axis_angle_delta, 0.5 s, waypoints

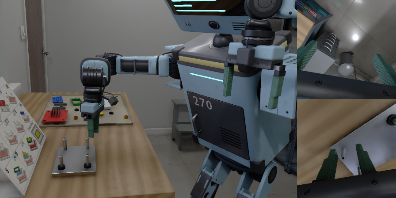R 471 -247 94, 0 0 -100, 73 68 0, 37. L 331 277 338, 0 0 -100, 0 100 0, 110. Base. Camera 898 630 491, -59 -76 -26, -80 60 5

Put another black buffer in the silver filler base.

right position: -7.1 -10.4 -0.6; rotation: -0.02 0.04 -1.00 7.8
left position: 0.0 0.0 0.0
base: 0.0 0.0 0.0
